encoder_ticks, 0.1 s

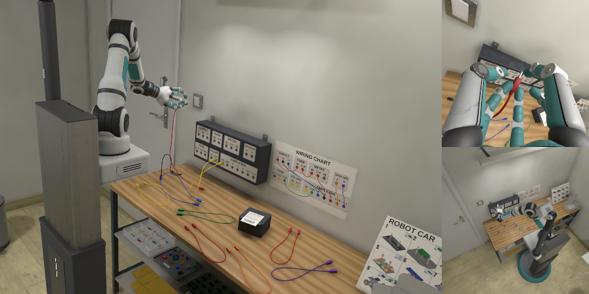R joints -46 28 107 90 -56 57, 638 305 1246, 88 -28 -39, -40 -87 -29, 40, tips 0 -36 147, 35 -11 146, 22 30 147, 1 11 145, -7 -10 145. Torso joints 837. Base. Camera -544 -1134 1688, 68 65 -34, 71 -70 9
1522,2361,3261,3068,1415,2701,40,0,-36,147,35,-11,146,22,30,147,1,11,145,-7,-10,145,837,0,0,2048

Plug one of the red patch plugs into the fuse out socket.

1513,2294,3285,3050,1418,2662,25,0,-37,147,35,-11,146,22,30,147,-2,-1,141,-2,1,141,837,0,0,2048
